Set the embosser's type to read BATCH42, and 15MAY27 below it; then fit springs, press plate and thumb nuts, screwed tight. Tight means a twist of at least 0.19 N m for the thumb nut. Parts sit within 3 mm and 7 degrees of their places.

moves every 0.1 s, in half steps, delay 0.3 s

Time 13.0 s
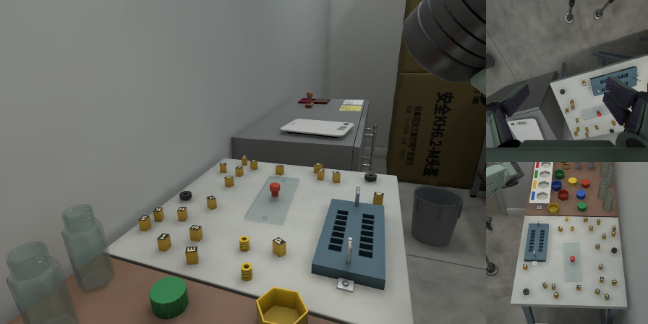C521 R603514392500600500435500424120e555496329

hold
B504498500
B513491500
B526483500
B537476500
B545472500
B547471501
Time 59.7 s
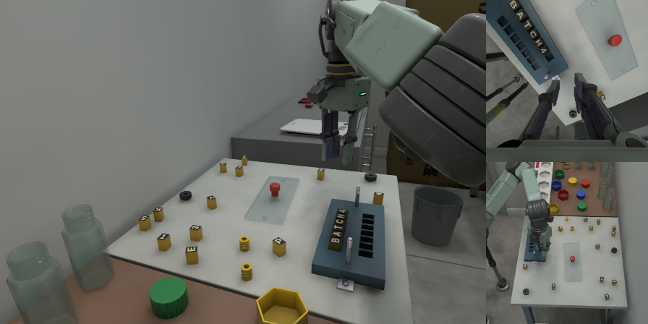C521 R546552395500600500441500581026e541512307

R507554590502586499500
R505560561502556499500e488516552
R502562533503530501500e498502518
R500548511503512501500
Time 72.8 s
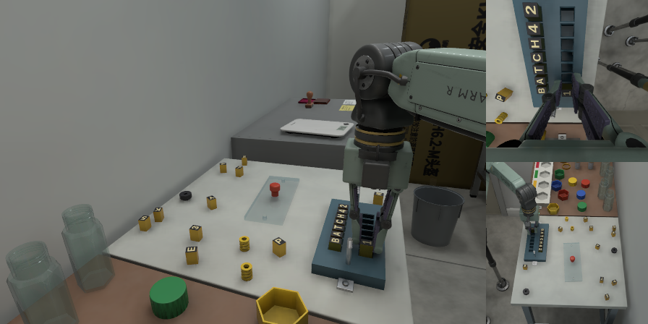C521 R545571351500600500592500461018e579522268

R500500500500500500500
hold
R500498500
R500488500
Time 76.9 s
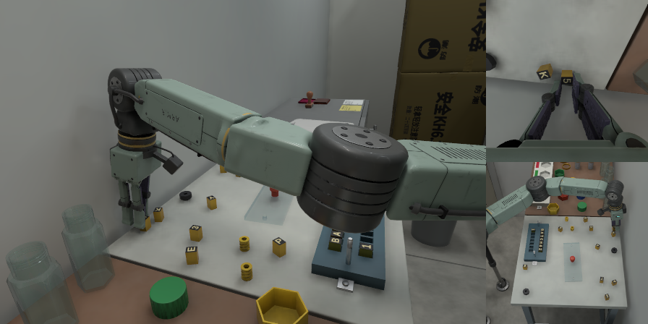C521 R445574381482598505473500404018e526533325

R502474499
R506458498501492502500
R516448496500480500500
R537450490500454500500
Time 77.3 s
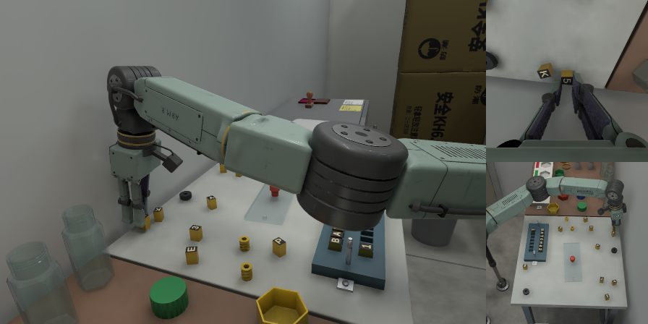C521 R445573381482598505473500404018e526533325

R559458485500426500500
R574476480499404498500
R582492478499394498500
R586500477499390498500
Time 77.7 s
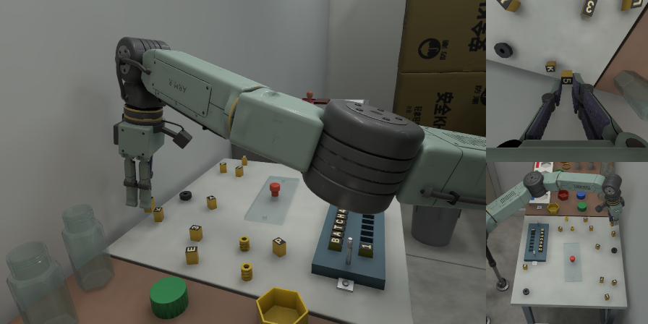C521 R450563379480598501499500400018e528527324

R589502476501388497500
R587502476501390497500
R588502478501388497500
R586500479501388497500
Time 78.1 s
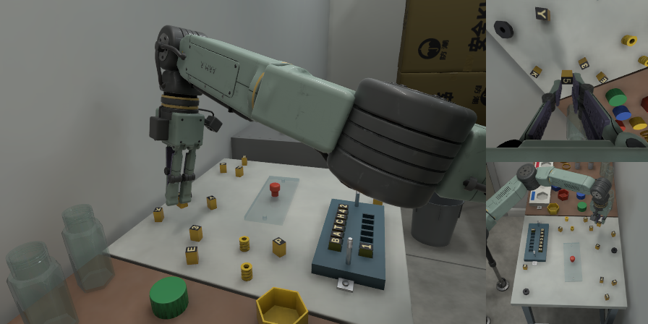C521 R468560375485598487570501429018e533521316

R588500478501388497500
R589500480499386498500
R587500481501390497500
R585500481501392497500
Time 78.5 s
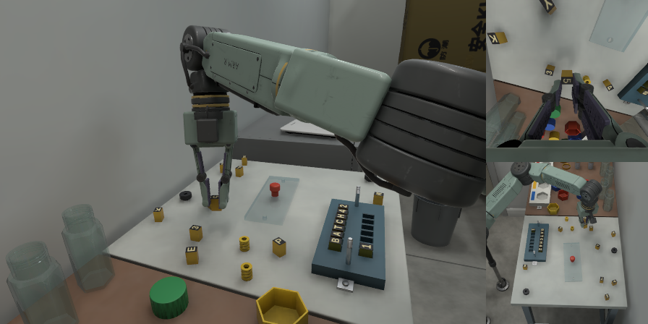C521 R487561370500598481600501505018e537518309

R584500480501390497500e547490445
R585500481501392497500e549504440
R583500482501392497500e551518433
R583498480501392497500e564508434
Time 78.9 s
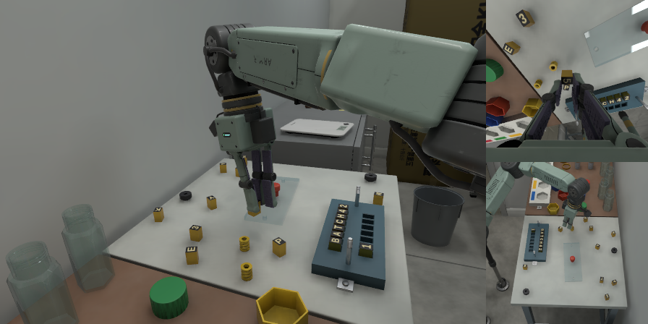C521 R506561365513598487565501576018e545513299

R583500482502390499500e576508431
R585502481502390499500e588506433
R587502481501388497500e595512435
R579506482503396497500e599506446
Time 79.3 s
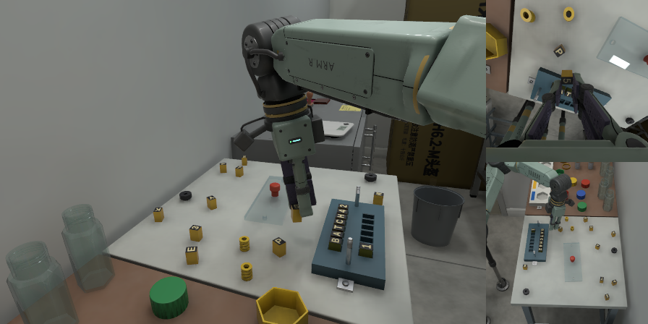C521 R524561360518598502489500599018e558514285

R567512484501410497500e587514453
R549516489501434497500e558520468
R528518495502462499500
R510514498500486500500
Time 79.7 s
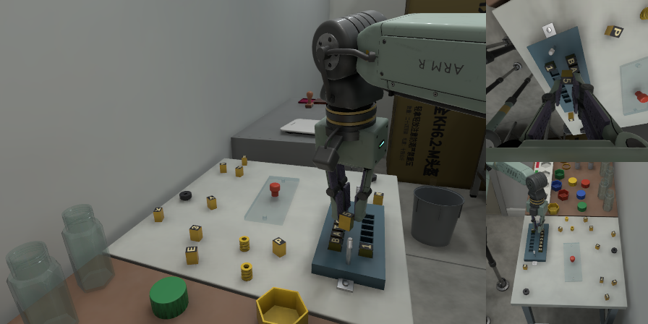C521 R542562356511598515421499561018e578515271

R502510499500496500500
hold
R500502500
hold
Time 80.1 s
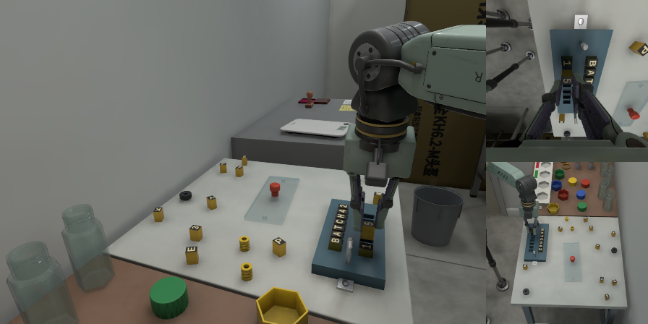C521 R547565355507598517408500540018e587518266

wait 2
R501510502
R501520502500502500500
R501522502
R500520500
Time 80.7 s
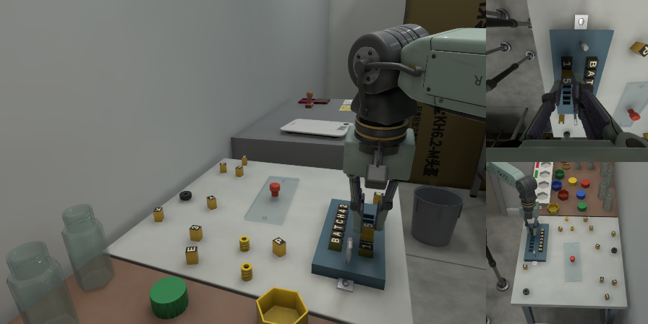C521 R547566355507598518408500540018e587518266

R500518500
R500514500
R500508500
R500506500500500500510
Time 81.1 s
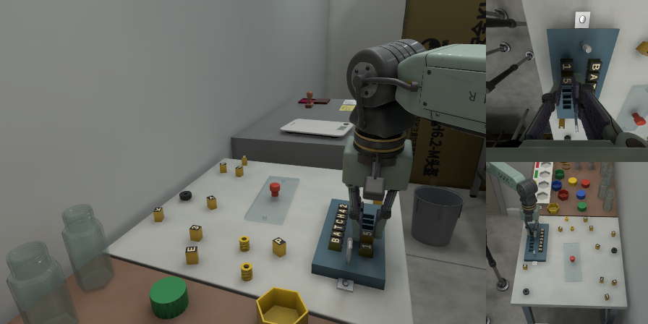C521 R547570355507598518409500540018e586520266

R500502500500500500508
hold
hold
R500498500
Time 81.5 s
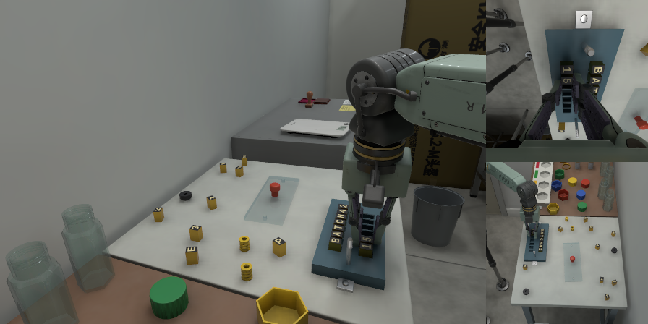C521 R547573355507598518408500540018e586520266

R500488500
R501474502499506498500
R506456509498524501500
R509444518498546501506
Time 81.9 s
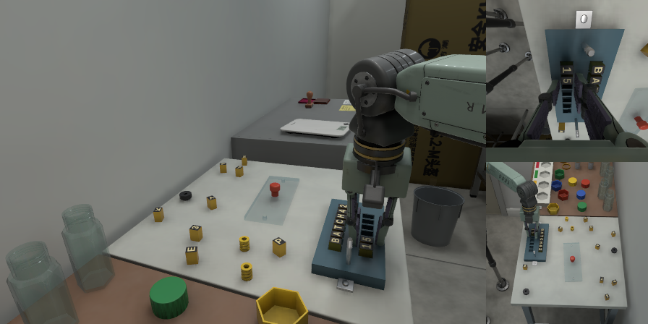C521 R547573355507598518408500540026e586520266

R516442530496576501500
R522446539495600504500e401506543
R523464542496612506500
R523482542498612505500
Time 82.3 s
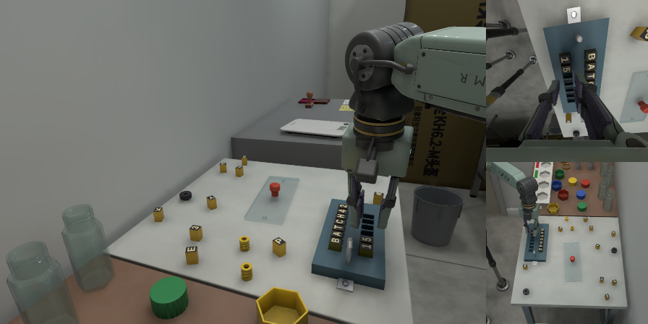C521 R548564357510598515417500556026e582518268

R524494544500612506500e426498557
R524500544500614506500e440486556
R524500544502616506500e447486557
R524500544504614505500e447498557
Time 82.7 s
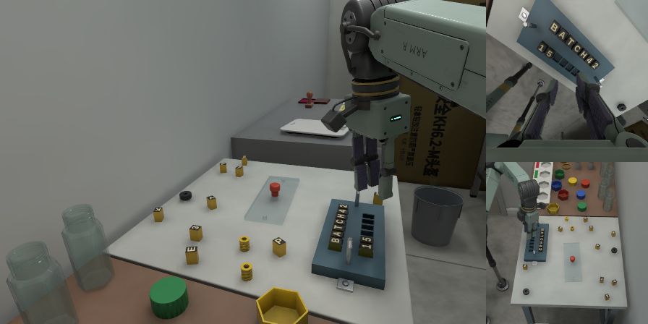C521 R553555366513599502483500599032e561520279

R523504542504612505500e452502553
R521512543506612504500e459502548
R522522545507614502500e461510548
R522530545507614502500e466512544
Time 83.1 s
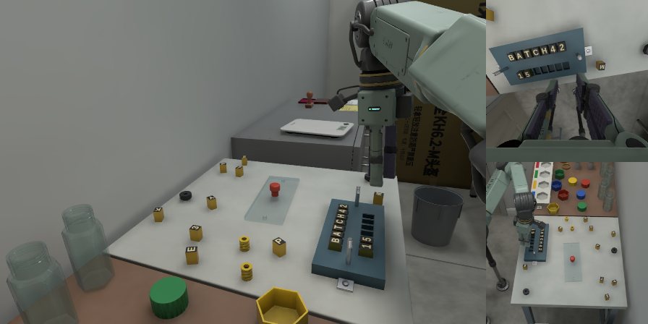C521 R559555376506600495565500576032e548518292

R521536541508602499500e463530543
R520540535506590498500e472522533
R514540525506562498500e485516517
R507534512504532500500e491516506
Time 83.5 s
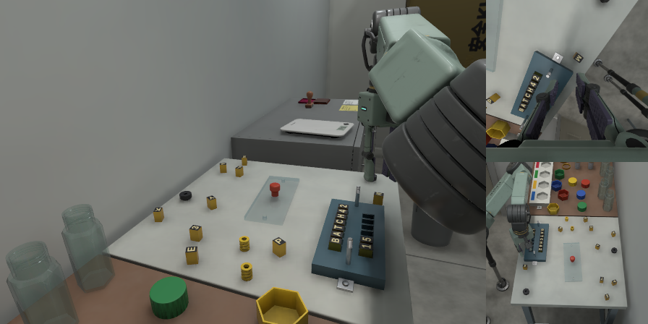C521 R564559385500600496600500501032e540519303

R501524504502512499500
R500516500
R500508500
hold
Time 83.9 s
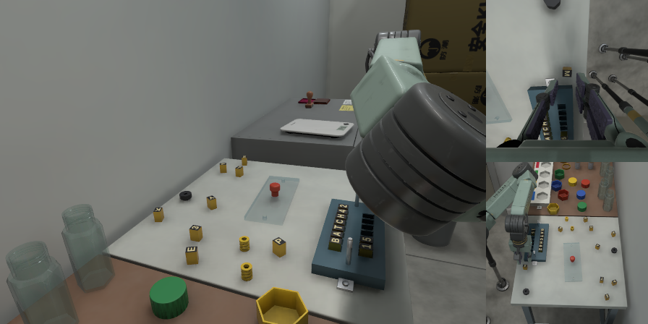C521 R567568391500600500589500454032e535524308

hold
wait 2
R500504500
R501510502
R501514502
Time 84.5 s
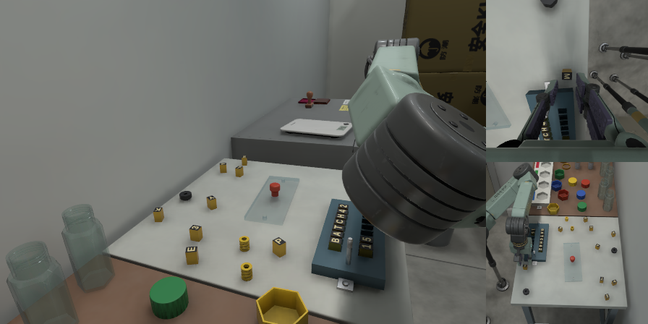C521 R567570391500600500588500453032e535525308

R500518500
R500516500
R500512500501500502483
R500506500
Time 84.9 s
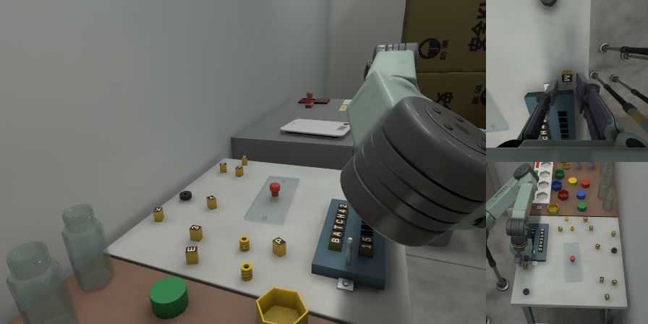C521 R567573391500600500588500453032e535526308

hold
hold
R500500500
hold
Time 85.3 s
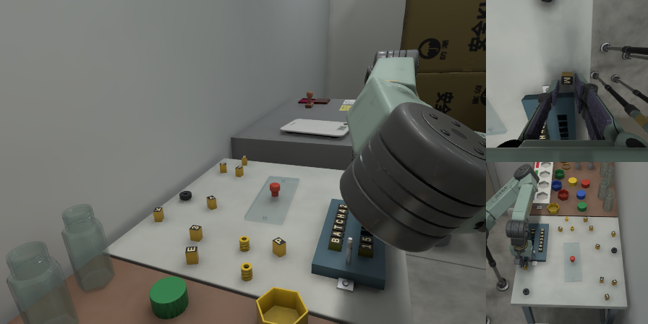C521 R567575391500600500588500453024e534527308

R500498500
R500486500500500500496
R499472498500496500500
R496454491499476498500
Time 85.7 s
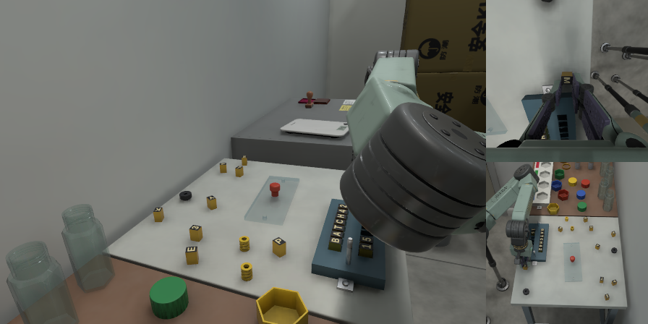C521 R567575391500600500588501453018e534527308

R492440484500452500500
R485432474500424500500
R480436467500402500500
R479450463500390500500e563454447
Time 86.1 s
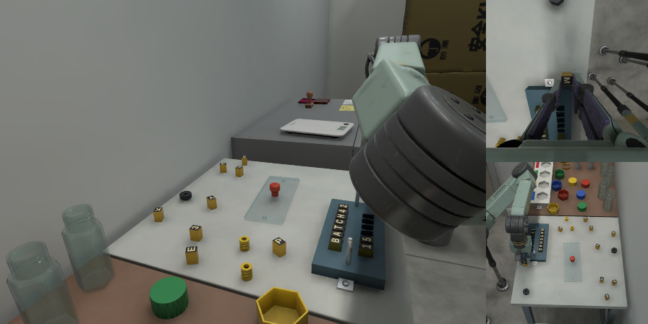C521 R566567390500600500594500465018e536523307

R478466461500386500500e543488457
R478486461499386498500e536500460
R478496461499384498500e536502460
R479500463500388500500e535506463
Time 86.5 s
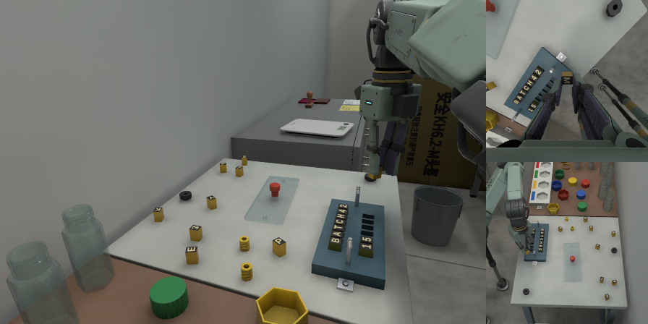C521 R562555383499600501593500538018e549511296

R479502463498386501500e539502463
R478502461498384501500e543498466
R478504461500384500500e537506468
R479514463500386500500e543502468
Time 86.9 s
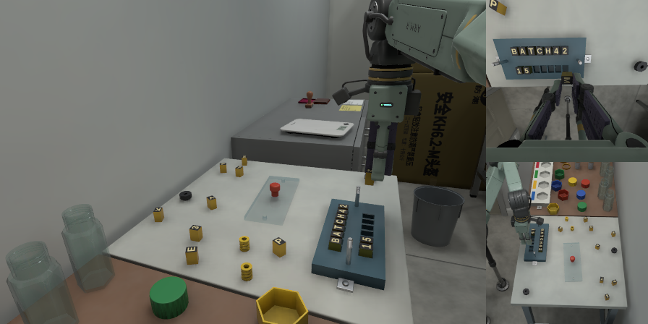C521 R557554374500600501531499595018e556512287

R481524462500388500500e543506468
R482530464498396501500e545500472
R482534471500410500500e528510478
R488534481500438500500e513518484
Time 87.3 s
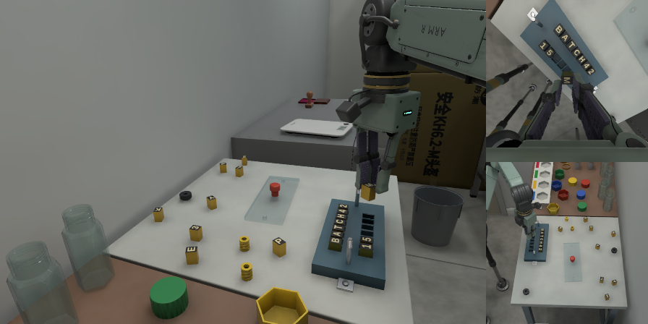C521 R553556366500600500447500585018e566513279

R494530490500468500500e507512491
R499522496498488501500e504504494
R502516499
hold
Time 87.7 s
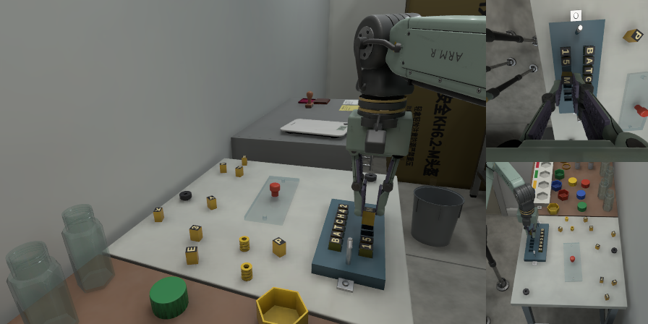C521 R549563360500600501409500542018e572515274

hold
hold
hold
hold
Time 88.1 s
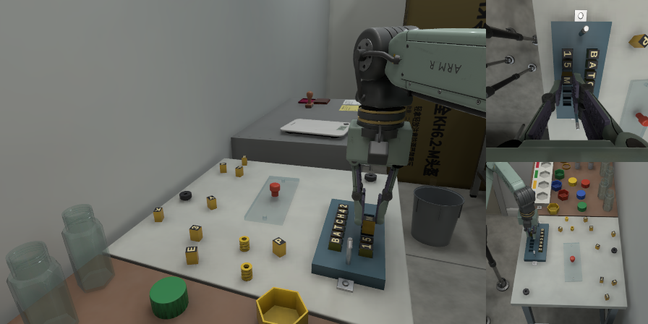C521 R549566360500600500408500540018e572516273

R498510501
R498520501
R500524500
R502522499
R500518500
R500514500
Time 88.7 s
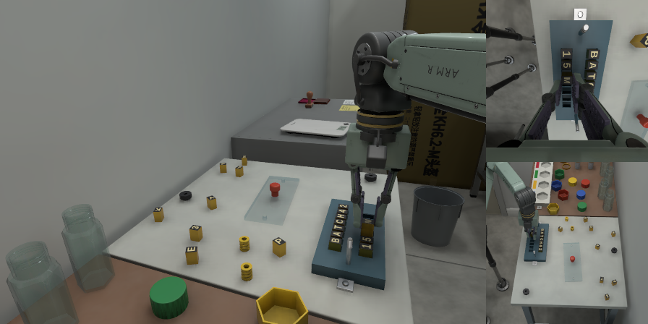C521 R549568360500600500408500540018e572517273

R500510500
R500506500501500502510
R500502500501500502508
hold
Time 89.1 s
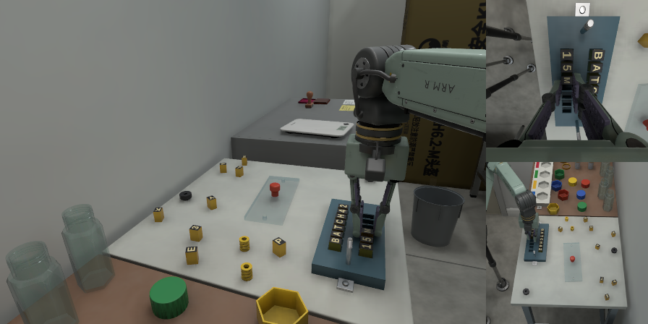C521 R549572360500600500408500540018e572518273

hold
R500498500
R500490500
R500480500
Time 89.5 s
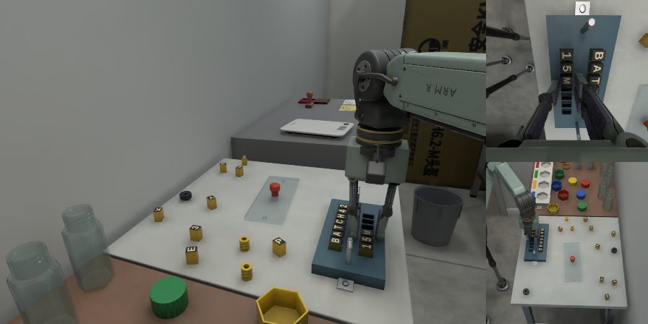C521 R549573360499600500408499540026e572519273

R498470501
R495466504499504498506
R483474522499520498500
R466486544500540500500
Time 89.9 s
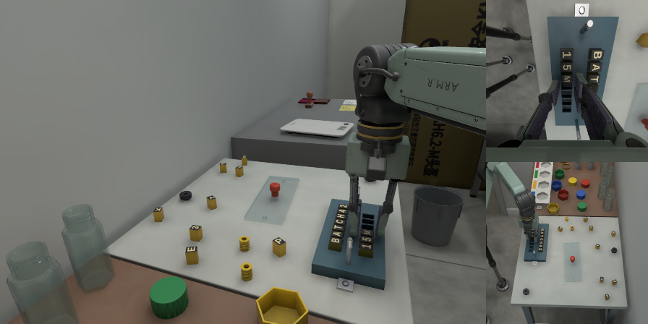C521 R549571360499600500408499540026e572518273

R444494571500564500500e402514562
R428498591500582500500e383524585
R417502601500592500500
R414502605501596502500
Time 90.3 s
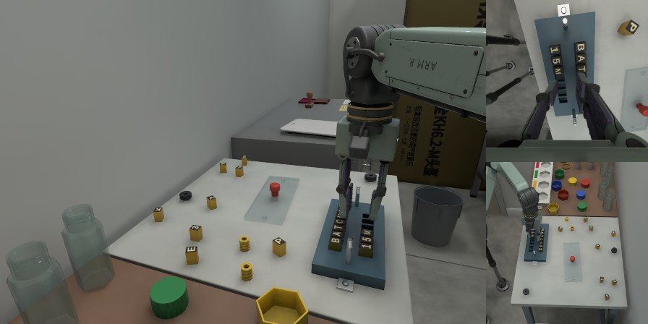C521 R545565365500600500416500554032e565516278

R413500607501598504500
R417500606501596502500
R417500606501596502500e449500610
R415500607503596503500e462494610
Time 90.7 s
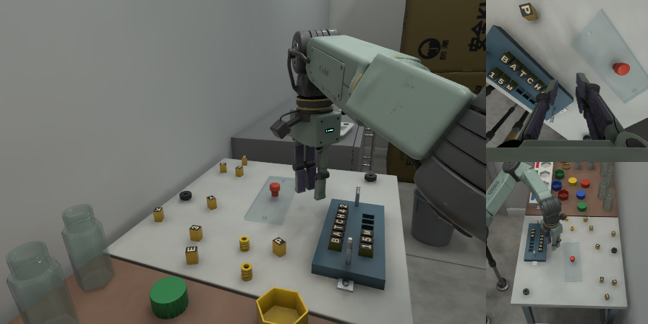C521 R528565387501600500467500594032e541521299

R413498605503598503500e464512615
R414500605501598504500e470522619
R416504604501594504500e482514623
R416504604501594504500
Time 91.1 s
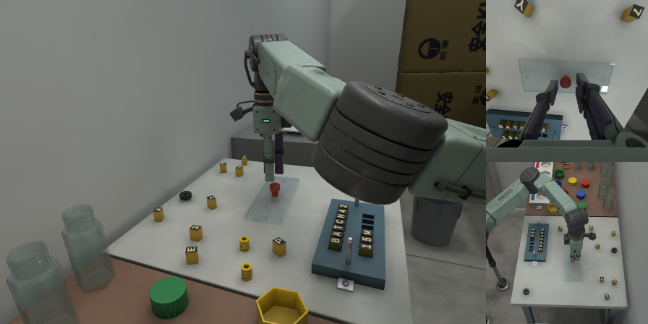C521 R511565410501600500538500593032e529523324

R423510595501588504500
R435514580501574504500
R455516554501550504500
R474516527501526502500
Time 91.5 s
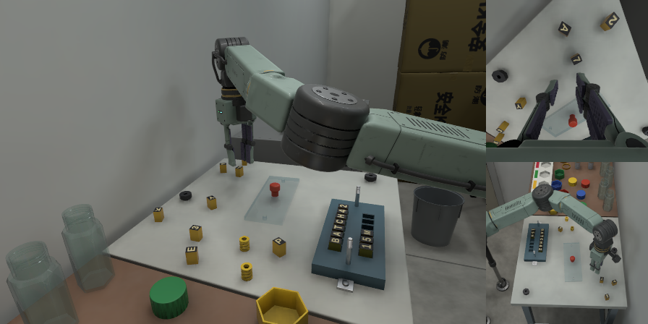C521 R493565433501600500590499544032e525527352

R487514510501512502500
R495510504
hold
hold
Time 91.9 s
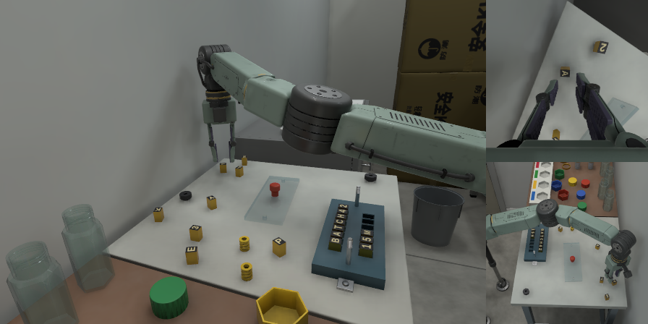C521 R483568446501600499600499505032e528529371

R499500498
hold
hold
hold
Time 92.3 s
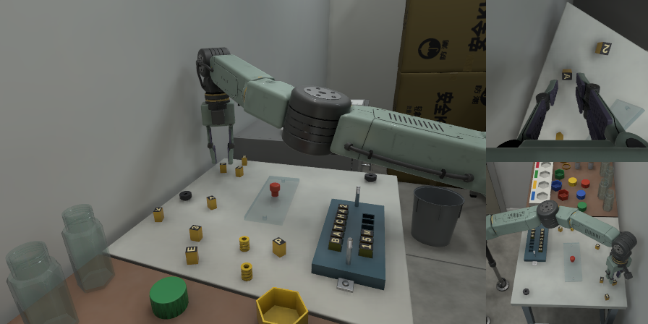C521 R482570446500600500600500504032e528529371

R500512500502500499500
R500524500
R499526498
R500518500500500500483
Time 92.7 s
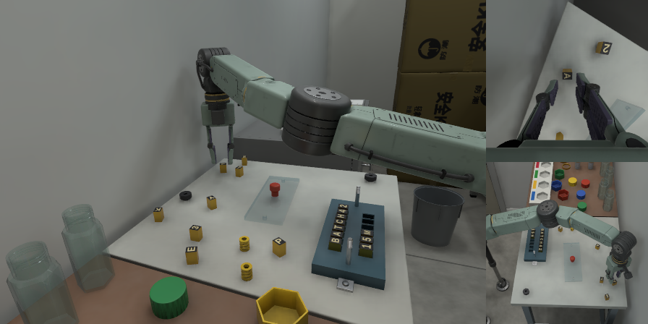C521 R482570446500600500600500504032e528529371

hold
hold
R500500500
hold
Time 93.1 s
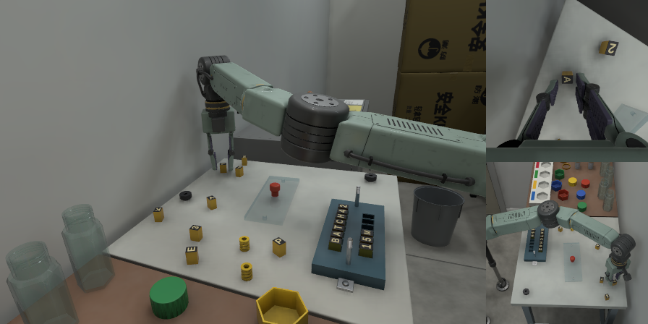C521 R482575446500600501600500504029e527532369

hold
R500498500500500500496
R500488500
R501474497500498500500
R508460493500492500500
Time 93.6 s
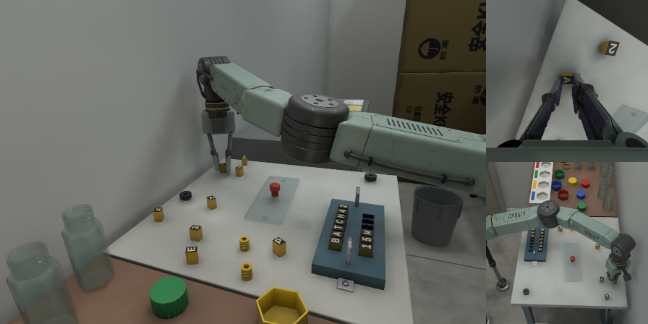C521 R482575446500600501600500504018e527532369

R516450481500482500500
R538452455500458500500
R562460428500432500500
R581474406499412498500e504458367
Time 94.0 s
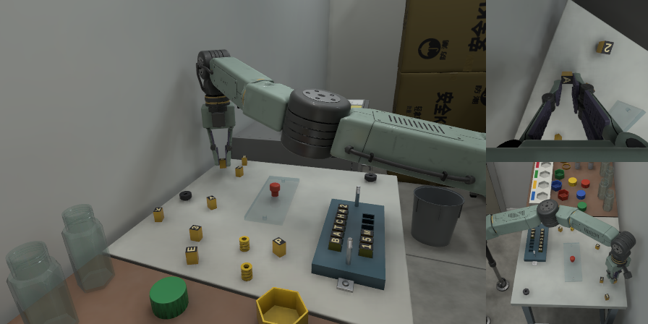C521 R483570445500600501600500507018e527529369

R590490396500400496500e517452362
R594500394500396496500e525466368
R595502392500396496500e530484374
R595502392500396496500e541482381
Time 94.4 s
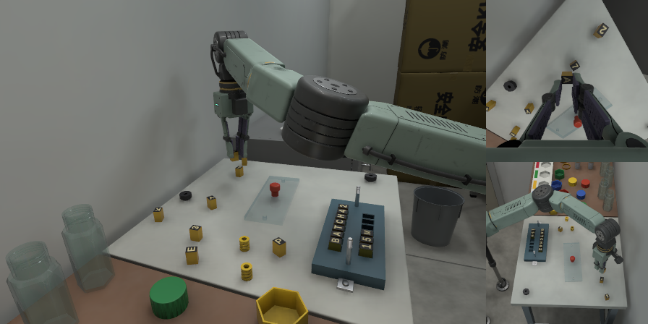C521 R495561431498600501586501551018e527522348

R593500392499396496500e556470386
R592500395499398496500e564474391
R594502394500398496500e571486392
R592502395500398496500e572506394
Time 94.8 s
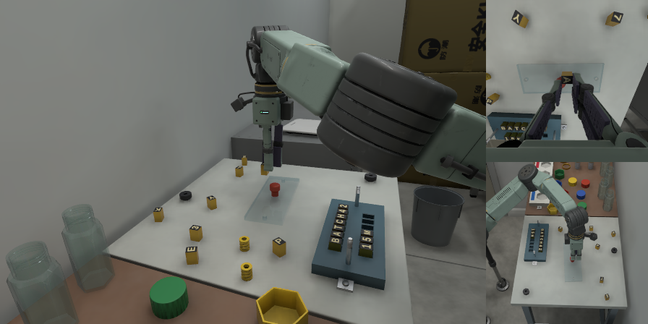C521 R515561407498600502525499597018e534516319

R592504395499398496500e589500398
R585510404499406496500e593500409
R575514417499418496500e579518424
R547516445499446498500e554522446
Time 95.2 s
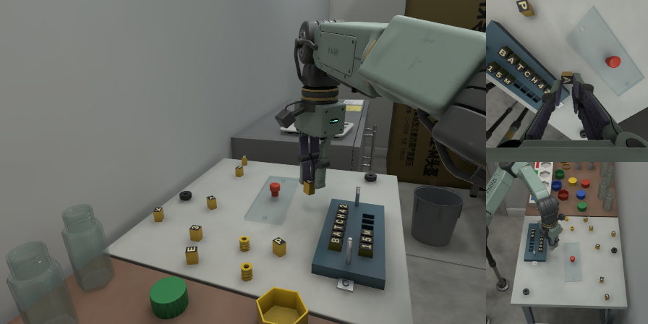C521 R535561384499600501450498587018e549513294

R524516473499472498500
R509514490499488498500
R501510497
hold
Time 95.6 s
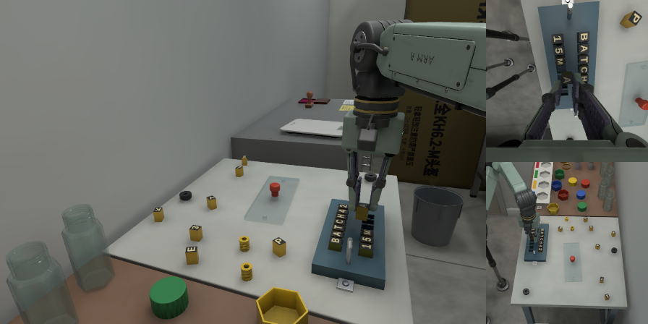C521 R549564367499600501412499547018e566516277

hold
hold
hold
hold
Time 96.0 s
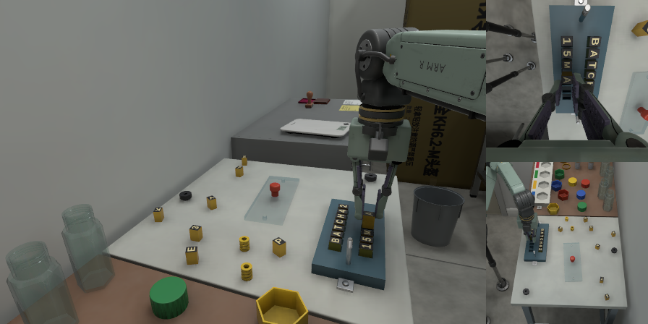C521 R551566365500600500408499540018e568516276

R502510499
R502520499
R500522500
R500520500
R501516502
R500514500
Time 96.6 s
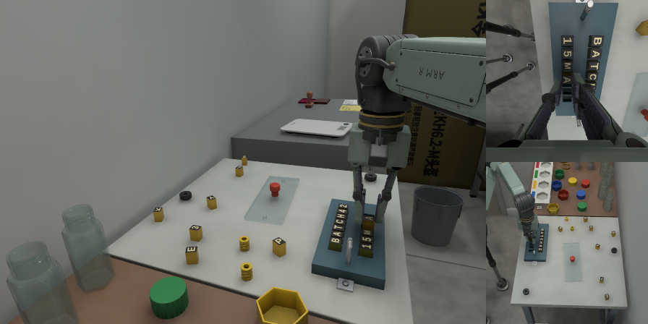C521 R551569365500600500408500540018e567517276

R500510500
R500506500499500498510
R500504500499500498508
hold
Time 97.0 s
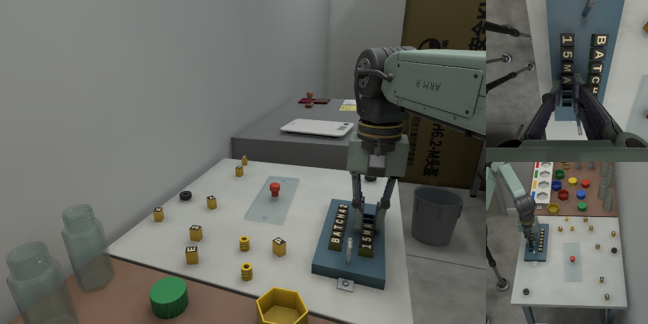C521 R551573365500600500408499540018e567518276

hold
R500498500
R500488500
R500478500
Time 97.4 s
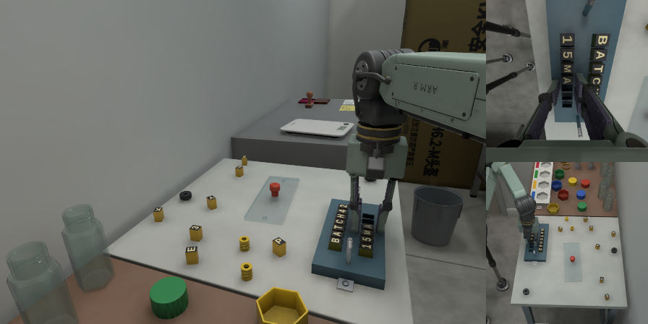C521 R551573365500600500408500540026e567518276

R498470501
R493468503500502500506
R473474513500506500500
R449486522500512500500e461500526
